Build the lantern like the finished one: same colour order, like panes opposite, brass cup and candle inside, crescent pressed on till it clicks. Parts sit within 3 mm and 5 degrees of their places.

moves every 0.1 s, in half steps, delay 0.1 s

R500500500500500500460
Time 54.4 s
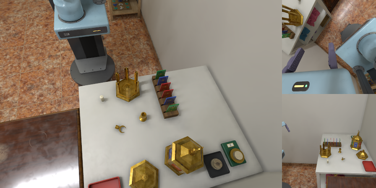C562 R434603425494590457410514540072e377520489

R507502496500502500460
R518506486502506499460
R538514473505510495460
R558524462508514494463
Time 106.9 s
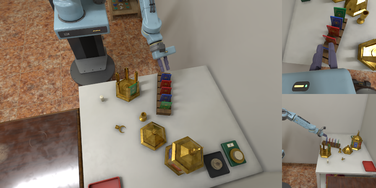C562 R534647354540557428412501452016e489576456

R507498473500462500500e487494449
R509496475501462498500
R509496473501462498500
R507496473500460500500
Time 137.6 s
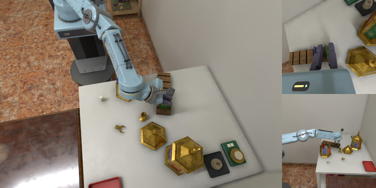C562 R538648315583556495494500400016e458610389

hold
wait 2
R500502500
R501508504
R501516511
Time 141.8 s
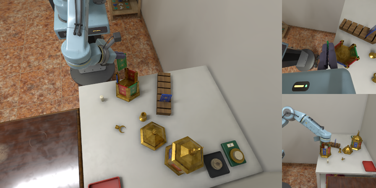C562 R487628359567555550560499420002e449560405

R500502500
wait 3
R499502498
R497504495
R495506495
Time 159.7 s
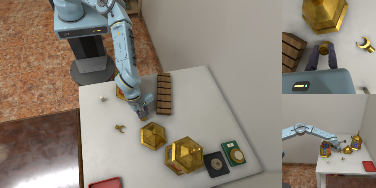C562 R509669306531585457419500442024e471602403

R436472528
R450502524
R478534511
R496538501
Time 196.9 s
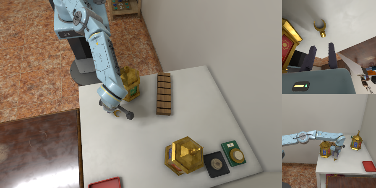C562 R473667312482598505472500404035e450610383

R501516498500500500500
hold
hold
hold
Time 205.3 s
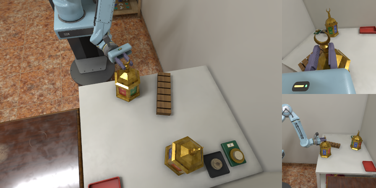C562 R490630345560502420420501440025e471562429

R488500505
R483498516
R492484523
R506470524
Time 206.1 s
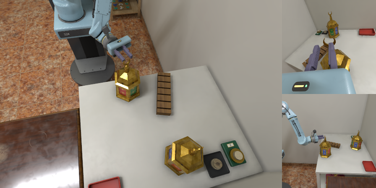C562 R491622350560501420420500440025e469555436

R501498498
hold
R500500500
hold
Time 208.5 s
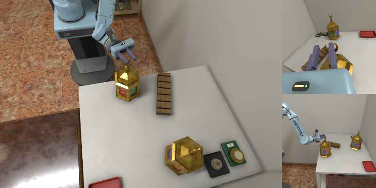C562 R494623346560500420420500440025e471558434

R505498503
R505500503
hold
hold
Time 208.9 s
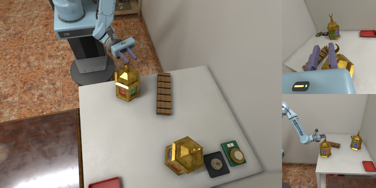C562 R494623346560500420420500440025e471557435

R501502502500498500475
hold
hold
hold
hold
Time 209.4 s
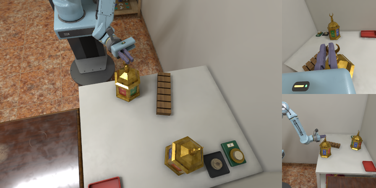C562 R494623347560500420420500440007e471557435

hold
hold
hold
R500500500
R500496500
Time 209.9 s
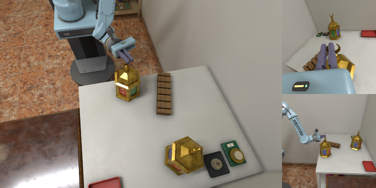C562 R494623347561500420420501439006e470557435

hold
hold
hold
R498502499
R496504499500500500514
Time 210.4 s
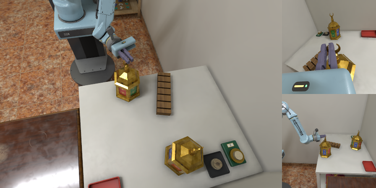C562 R495622347561500420420500439006e470556435

hold
hold
R500502500
hold
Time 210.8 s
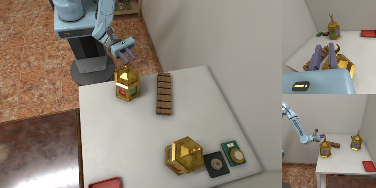C562 R494623347561500420420500439020e470557435

R498502499
R495502503
R489500511
R484498521
R478492529504500501500
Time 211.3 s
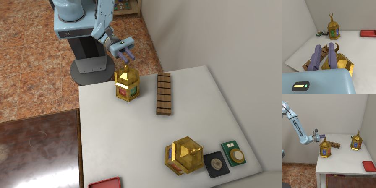C562 R492623348561501420420500439020e470556435

R475486531509500505500
R479472525515500512500
R487462517524500519500
R486456515529500522500
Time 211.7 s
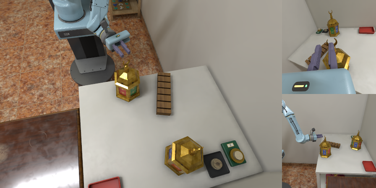C562 R488618354560511421420500439020e462544443

R484456514531500523500
R484458514530500520500
R486460515528500520500
R489470511521500516500
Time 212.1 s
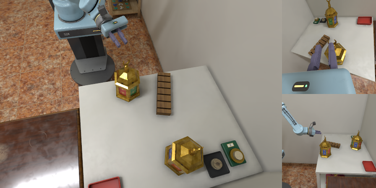C562 R484609357557537426420501439020e445530451

R492480506514500510500
R498492501
hold
hold
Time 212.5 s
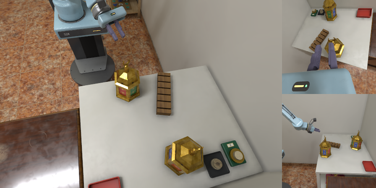C562 R483605358554547430420501439020e439527453

hold
hold
hold
hold
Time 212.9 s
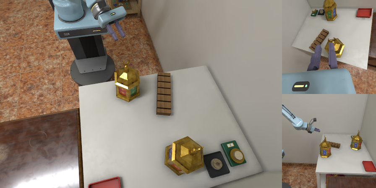C562 R483605358554547430420501439020e439527453

hold
hold
hold
hold
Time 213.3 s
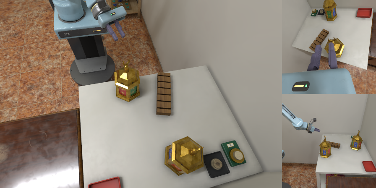C562 R483605358554547430420501439020e439527453

done
